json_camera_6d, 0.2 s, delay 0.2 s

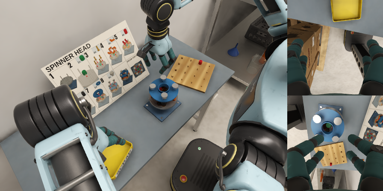R 53 -115 645, 8 53 84, -77 -50 39, 43, tips 19 -28 131, 19 31 132, -19 31 132, -19 -31 132. L -107 151 416, 5 56 82, 57 -69 44, 112, tips 19 66 131, 19 -66 131, -19 -66 131, -19 66 131. Base. Camera 739, -5 -56 -82
{"right": {"position": [0.053, -0.115, 0.645], "rotation": [-0.632, 0.683, -0.368, -0.771, -0.502, 0.392], "gripper": 0.043, "thumb": [0.019, -0.028, 0.131], "index": [0.019, 0.031, 0.132], "middle": [-0.019, 0.031, 0.132], "ring": [-0.019, -0.031, 0.132]}, "left": {"position": [-0.107, 0.151, 0.416], "rotation": [-0.818, -0.449, 0.359, 0.573, -0.693, 0.437], "gripper": 0.112, "thumb": [0.019, 0.066, 0.131], "index": [0.019, -0.066, 0.131], "middle": [-0.019, -0.066, 0.131], "ring": [-0.019, 0.066, 0.131]}, "base": [0.000, 0.000, 0.000]}

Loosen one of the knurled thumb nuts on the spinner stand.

{"right": {"position": [0.071, -0.085, 0.665], "rotation": [-0.991, 0.067, 0.115, 0.010, -0.827, 0.562], "gripper": 0.007, "thumb": [0.019, -0.008, 0.125], "index": [0.019, 0.000, 0.122], "middle": [-0.019, 0.000, 0.122], "ring": [-0.019, 0.000, 0.122]}, "left": {"position": [-0.107, 0.151, 0.416], "rotation": [-0.818, -0.449, 0.359, 0.573, -0.693, 0.438], "gripper": 0.112, "thumb": [0.019, 0.066, 0.131], "index": [0.019, -0.066, 0.131], "middle": [-0.019, -0.066, 0.131], "ring": [-0.019, 0.066, 0.131]}, "base": [0.000, 0.000, 0.000]}
